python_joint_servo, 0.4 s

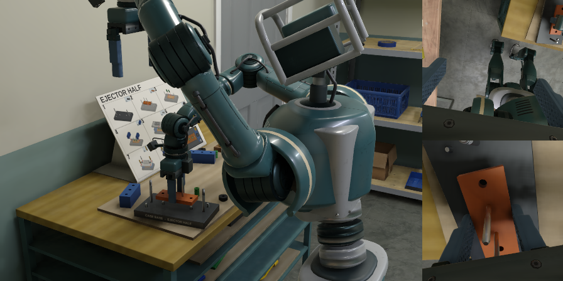R joints 108 15 -117 97 -75 66 -115, 436 -30 69, 1 1 -100, 16 -99 0, 46. L joints -15 147 54 79 145 -115 38, 348 230 496, 0 0 -100, 0 -100 0, 110. Torso joints 411. Base. Camera -332 1073 713, 48 -81 -34, -86 -51 0
right.servo_j([1.880, 0.268, -2.039, 1.697, -1.307, 1.160, -2.001])
right.gripper.move(0.046)
left.servo_j([-0.267, 2.562, 0.947, 1.375, 2.525, -2.010, 0.669])
left.gripper.move(0.110)
torso.move(0.411)
base.move(0.000, 0.000, 0.000)

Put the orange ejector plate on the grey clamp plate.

right.servo_j([1.877, 0.269, -2.042, 1.696, -1.310, 1.158, -2.002])
right.gripper.move(0.036)
left.servo_j([-0.267, 2.563, 0.947, 1.374, 2.525, -2.011, 0.669])
